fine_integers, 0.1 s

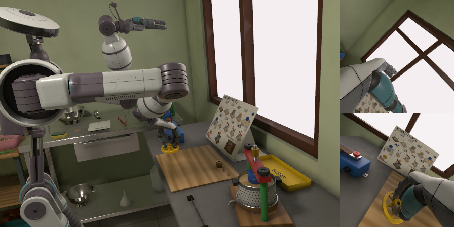R 587 68 88, 3 3 -100, 98 -20 3, 20, tips 21 37 153, 33 74 154, 9 80 154. L 610 96 721, 71 -69 -17, -69 -72 3, 119, tips 21 14 152, 30 -130 154, 6 -130 154. Base. Camera 109 -1245 631, 35 90 -26, 92 -38 -11
58713,6769,8792,-24252,-19895,-717,1958,2147,3705,15278,3339,7411,15389,897,7996,15442,61046,9619,72106,19406,-7548,16171,11900,2139,1352,15194,2992,-12960,15360,579,-13012,15448,0,0,0

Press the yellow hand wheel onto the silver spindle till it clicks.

59097,4057,12570,-24059,-19721,-2542,333,2347,6008,14526,3197,6358,15088,792,6747,14940,61017,9471,72045,19426,-7550,16162,11900,2133,1348,15195,2992,-12954,15362,579,-13005,15449,0,1,1
